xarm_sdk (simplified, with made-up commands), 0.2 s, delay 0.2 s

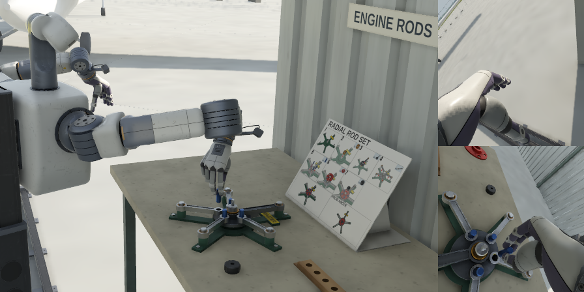R 444 -302 114, -1 0 -100, -86 -51 1, 6, tips 15 34 124, 24 55 125, 6 56 125, -10 41 57, -22 42 51. L 470 451 201, 0 0 -100, -91 -42 0, 96, tips 15 12 123, 21 -106 124, 4 -106 125, -13 -107 122, -28 -104 102. Base. Camera -609 -1533 796, 61 72 -32, 77 -64 3
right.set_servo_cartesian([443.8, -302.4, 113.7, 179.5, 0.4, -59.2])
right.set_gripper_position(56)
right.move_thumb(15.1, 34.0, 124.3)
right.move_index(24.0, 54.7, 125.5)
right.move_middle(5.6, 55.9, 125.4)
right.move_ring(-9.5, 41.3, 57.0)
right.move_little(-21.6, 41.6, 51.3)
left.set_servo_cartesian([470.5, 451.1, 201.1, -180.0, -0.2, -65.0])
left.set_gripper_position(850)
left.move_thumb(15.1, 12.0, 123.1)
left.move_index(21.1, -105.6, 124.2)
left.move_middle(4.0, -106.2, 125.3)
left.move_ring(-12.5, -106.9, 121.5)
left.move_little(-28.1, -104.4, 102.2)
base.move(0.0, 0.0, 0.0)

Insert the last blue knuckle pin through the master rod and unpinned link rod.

right.set_servo_cartesian([446.9, -299.0, 97.0, 179.9, 0.4, -59.1])
right.set_gripper_position(0)
right.move_thumb(15.5, 44.4, 121.0)
right.move_index(22.7, 49.7, 123.6)
right.move_middle(5.5, 50.1, 122.6)
right.move_ring(-10.1, 41.8, 56.5)
right.move_little(-21.1, 40.9, 51.8)
left.set_servo_cartesian([469.9, 450.6, 201.7, -180.0, -0.3, -65.0])
